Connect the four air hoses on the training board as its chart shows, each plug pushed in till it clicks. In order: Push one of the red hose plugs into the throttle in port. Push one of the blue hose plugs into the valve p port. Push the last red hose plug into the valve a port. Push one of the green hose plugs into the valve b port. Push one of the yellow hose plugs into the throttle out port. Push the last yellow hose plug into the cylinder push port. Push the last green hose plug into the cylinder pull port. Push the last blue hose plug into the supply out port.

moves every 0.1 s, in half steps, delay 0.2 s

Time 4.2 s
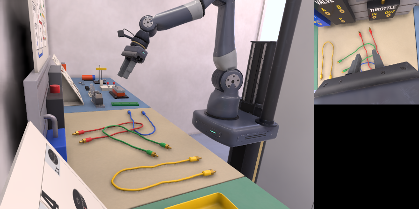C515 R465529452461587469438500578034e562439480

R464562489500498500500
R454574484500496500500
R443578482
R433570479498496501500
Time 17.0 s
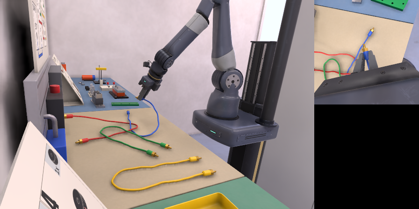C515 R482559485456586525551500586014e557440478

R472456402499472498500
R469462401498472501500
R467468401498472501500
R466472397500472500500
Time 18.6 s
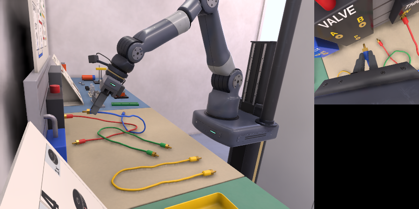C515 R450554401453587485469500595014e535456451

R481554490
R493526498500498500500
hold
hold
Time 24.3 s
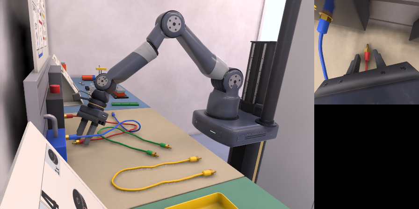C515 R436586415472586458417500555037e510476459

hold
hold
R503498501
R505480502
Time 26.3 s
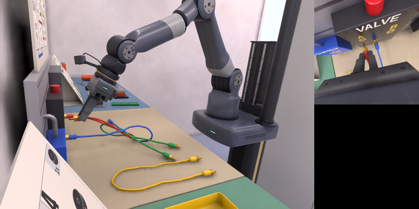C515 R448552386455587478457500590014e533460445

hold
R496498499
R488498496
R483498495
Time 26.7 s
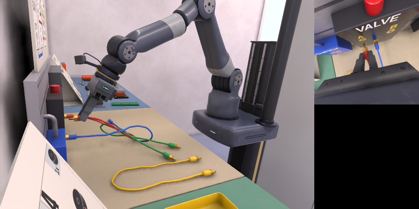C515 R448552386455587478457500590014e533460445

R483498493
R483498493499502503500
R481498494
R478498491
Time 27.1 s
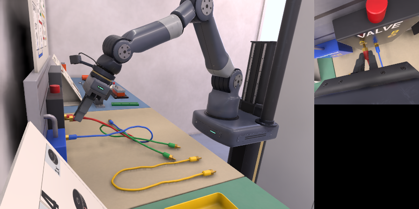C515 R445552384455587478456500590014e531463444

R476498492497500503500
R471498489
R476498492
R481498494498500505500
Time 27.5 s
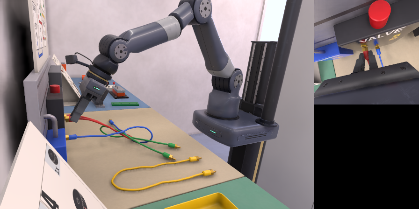C515 R443552383455587478457500590014e529465442

R489498498498500505500
R494498500499500503500
R498496501
R499498503
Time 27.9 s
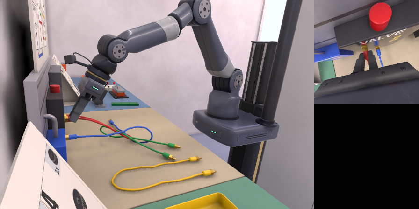C515 R442552383455587478457500590014e529465442

hold
hold
R499498503500502500518
R503496503500500500500
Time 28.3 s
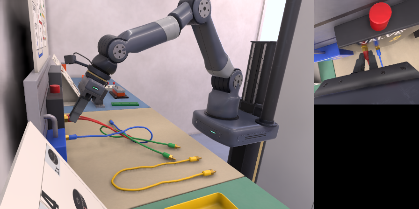C515 R442552383455587478456500590014e529464443

R513482508500498500500
R529468515500492500500
R542460523500474500500
R553462530500454500500
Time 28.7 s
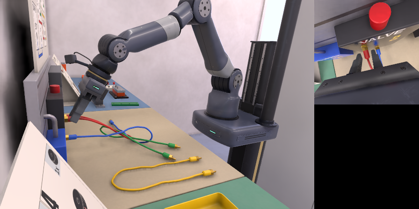C515 R443551384456587478456500590032e530463443

R559470534500444500500
R562478538500442500509
R565486539500442500500
R565494539499442498500
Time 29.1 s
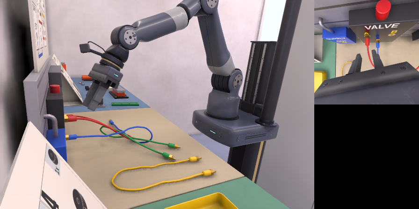C515 R454543389463587466432500573032e537454452

R565500539499440498500
R565506539500440500500
R565510539500442500500
R564512537499442498500
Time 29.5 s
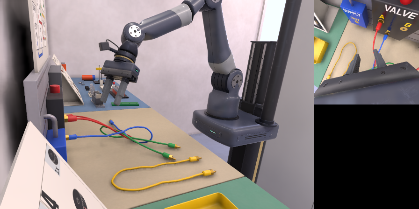C515 R468541397481586453407500537041e542448461

R564516537499440498500
R562520538502440499500
R562522538502442499500
R561524536500442500500
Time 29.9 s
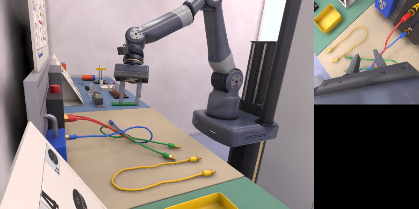C515 R481544405503586449400500494041e544447465

R561528534500442500500
R558530533500442500500
R558534533500442500500
R556536531500442500500
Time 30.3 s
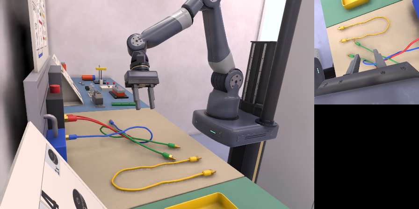C515 R495550413524586456412499452041e542447466

R552540528502442499500
R548542523502446499500
R539542516500468500500
R529538511500488500500
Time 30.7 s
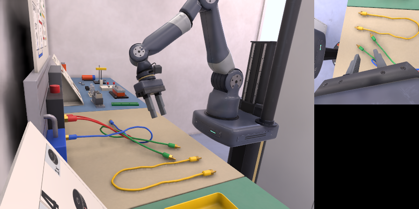C515 R507558419540587470441499419041e539450463

R517522505
R505506502
hold
hold
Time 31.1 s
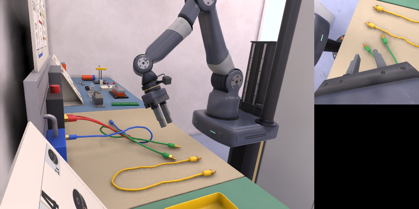C515 R513566422545586477455500411041e537452460

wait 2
R500500500
R497500499
hold
R501498502
hold
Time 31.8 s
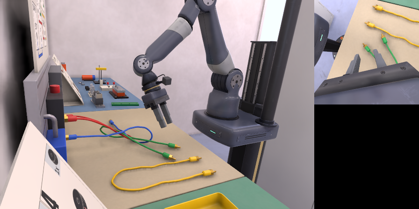C515 R513566421544587477454500411041e537452460

hold
R508518497502490506496
R515538495504480511500
R526560489505468515500
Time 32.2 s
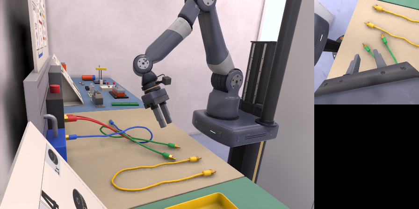C515 R513566421544587477455499411041e537452460

R530574489507462519500
R526570491505472515500
R518550496503488508500
R511532500501496504500
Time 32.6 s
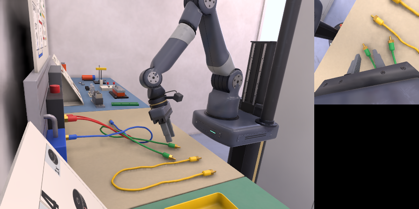C515 R518580419537592491477500403037e535455452

R503514501499500503463
R501506502
hold
hold
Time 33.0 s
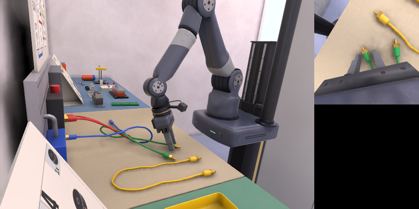C515 R520587418535593492480500402032e533458448

hold
hold
R501496502
R494480502500502500500
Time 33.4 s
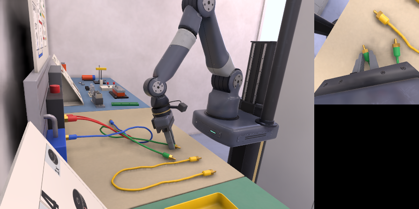C515 R520587418535593492480500402016e533459448

R486458503500508500500
R475440502499526498500
R466430501499546496500
R458426500499558496500
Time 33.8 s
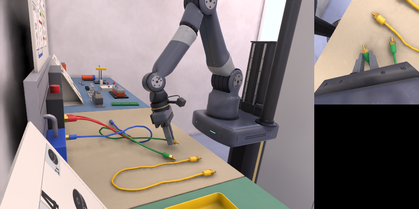C515 R518581419535593491475500403016e535456450

R455430499499558496500
R451432498497558497500
R448434497497558497500
R444436496497560499500
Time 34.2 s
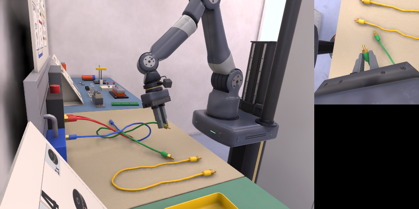C515 R508565418530592476437500422016e540450459

R440440493497560499500
R440444493496558499500
R436448493496558499500
R432450492496560499500
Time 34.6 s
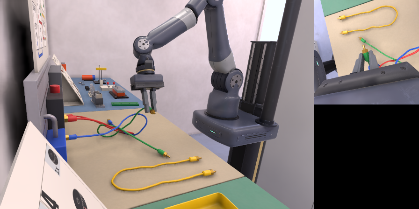C515 R496552417518591463410500457016e545446466

R429454491496560499500
R426458490496560501500
R426466488496560501500
R425474486496558501500
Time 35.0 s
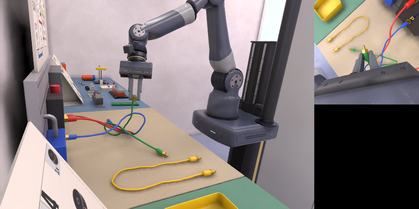C515 R481541415500590455400500501016e547445468

R423482485496558501500
R420492484496560501500
R420504484497560503500
R424520482497560503500
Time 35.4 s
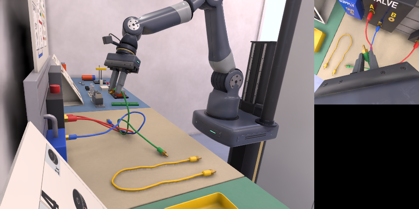C515 R464536411480588458410501543016e545446467

R430534482497558503500
R436546482498558505500
R447554483499554504500
R463552485499534503500
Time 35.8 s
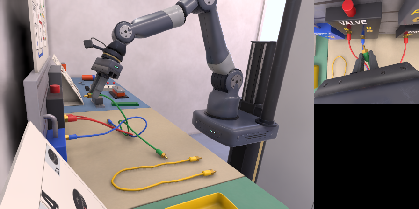C515 R447542407462587469438501578016e538451461

R473544490499516503500
R488524496500506500500
R498508501500502500500
hold
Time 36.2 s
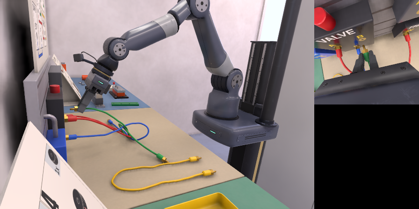C515 R439553404455586478457500590016e530458453

hold
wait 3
R503498503
hold
R503498501
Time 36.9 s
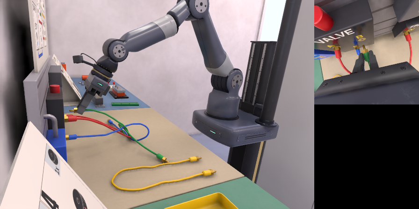C515 R439553404455586478457500590016e529459453

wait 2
R493496498
R485496495
R485496495
R485498495
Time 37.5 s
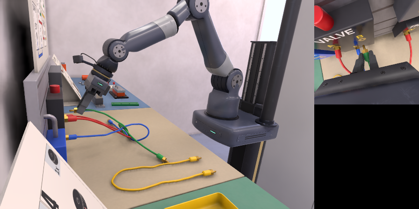C515 R439553404455586478457500590016e529459453

R488496496
R490498497
hold
R497496499
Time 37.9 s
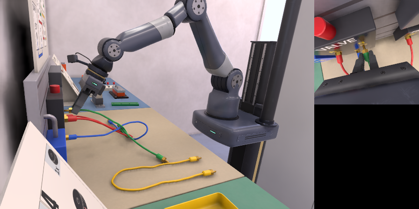C515 R436553402455587478457500590016e527462452

hold
hold
R492496496
R485498493499500503500
R480498492
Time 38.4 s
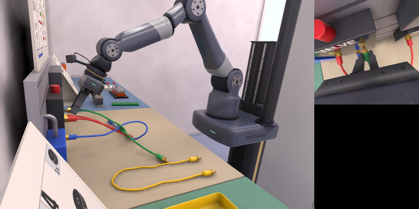C515 R435553402455587478457500590016e526462452

R480498490498500505500
R475498490
R474498488
R480498492
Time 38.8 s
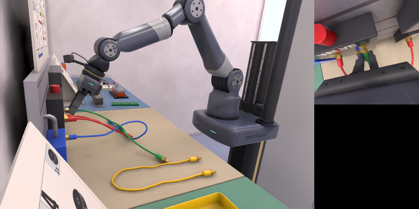C515 R434553401455587479457500591016e525464451

R493498498499498503500
R498498501
R503498503
R503498503
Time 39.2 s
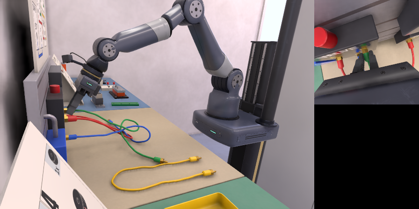C515 R433553401455587478457500590016e524464451

R503498503500500500500
hold
hold
R503498503500500500516
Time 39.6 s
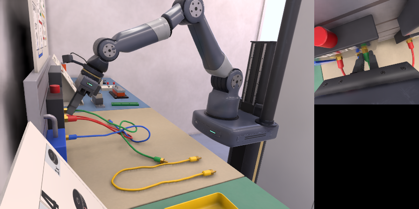C515 R433553401455586478457500590016e525464451

R503496503
R515482505500498500500
R530468508500492500500
R551458505500472500500
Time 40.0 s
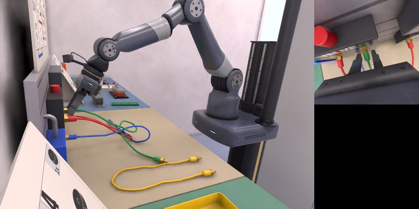C515 R434552401455587478456500590032e526462451

R565460503500454500500
R576466499500444500500
R580474493500440500509
R581482490499440498500
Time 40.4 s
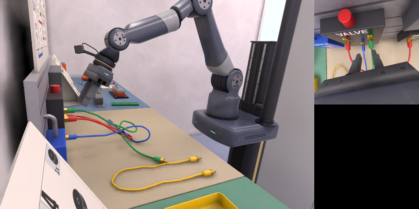C515 R445544402461586468436500577032e532456456

R583490488499440498500
R581496484500442500500
R583498483500442500500
R583502483499440498500
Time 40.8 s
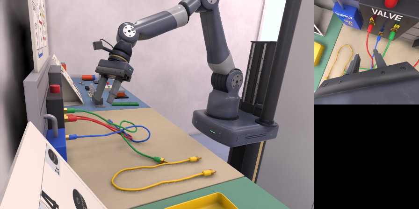C515 R462541399479586454409500542041e540450460

R583504482499440498500
R582510480499440498500
R582512480500440500500
R578514481502442499500
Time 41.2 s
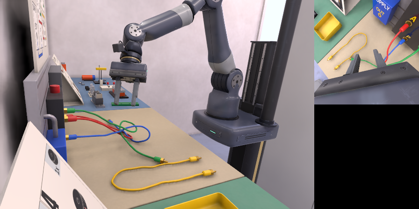C515 R482542394503586449400500493041e543448460

R578516481501442497500
R578518481499442498500
R578520481500442500500
R578524481500442500500
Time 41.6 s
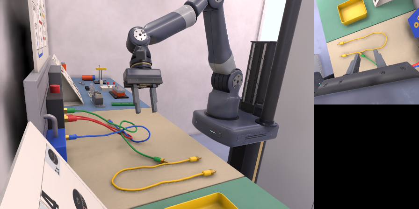C515 R497545390522586455410500455041e543449457

R576526480500442500500
R574528480499442498500
R572530481499442498500
R572534481500440500500
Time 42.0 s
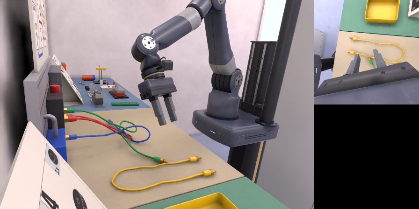C515 R514551386539587469438500421041e543451451

R568538482500442500500
R564546484500444500500
R557550488500448500500
R544548493500466500500
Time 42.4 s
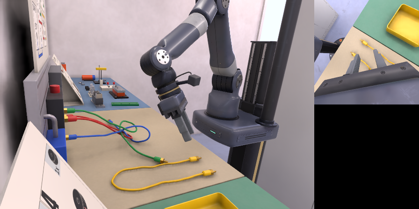C515 R529559381549587489479500402041e544456440

R528542496499486498500
R515524501
R505506502498500501500
R501498502
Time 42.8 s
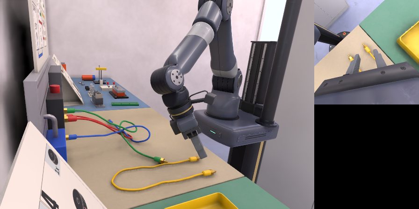C515 R538570379551586500500500400041e544462431

R501498502500500500500
hold
hold
R508514504
R514530504
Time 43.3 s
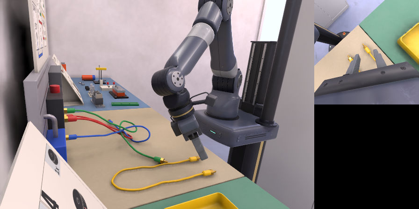C515 R538570379550586500500500400041e544462431

R522548503500502500500
R524560502
R520554503
R514538504
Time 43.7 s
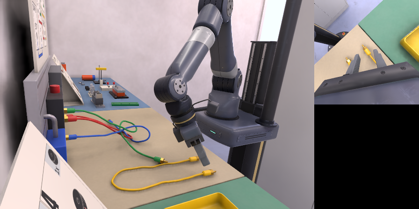C515 R541576379550586499499500400041e544464428

R508524504
R503514503500502500460
R501506502
hold
